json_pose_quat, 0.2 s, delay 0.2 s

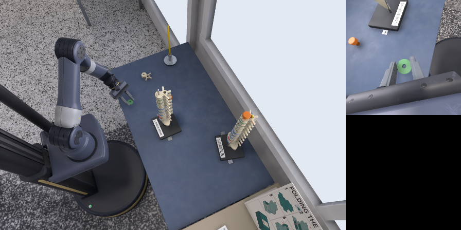R 373 205 84, 33 -57 -75, -86 -50 0, 32. Base. Camera 382 -516 1287, 14 40 -91, 92 -40 -3
{"arm": {"position": [0.373, 0.205, 0.084], "rotation": [0.173, 0.812, -0.467, 0.304], "gripper": 0.032}, "base": [0.000, 0.000, 0.000]}

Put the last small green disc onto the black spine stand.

{"arm": {"position": [0.390, 0.171, 0.179], "rotation": [0.144, 0.853, -0.394, 0.310], "gripper": 0.000}}
